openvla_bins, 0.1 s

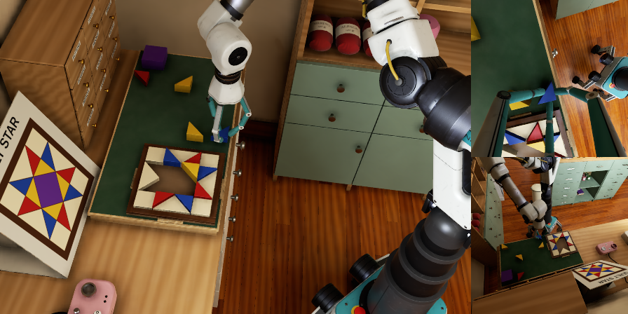R -31 -61 1443, -6 61 79, 62 64 -45, 22, tips 0 -17 199, 15 9 199, -15 9 199. Base. Camera 1165, 6 -61 -79

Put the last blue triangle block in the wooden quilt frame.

123 128 117 128 128 128 11 128 128 128 128 128 128 128 128 128 128 128 128
